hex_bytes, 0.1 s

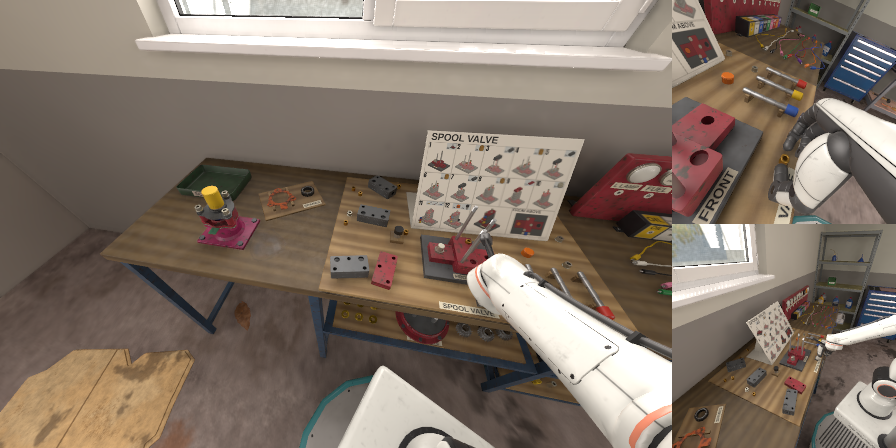R 439 592 254, 7 96 26, 98 -2 -19, 13, tips 24 42 155, 25 91 157, 9 62 105, -14 57 94, -30 55 84. Base. Camera 607, 0 73 69, 100 0 0

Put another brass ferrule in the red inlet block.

800800800800800800E88800800800800800800800800800800800800800800800800800800
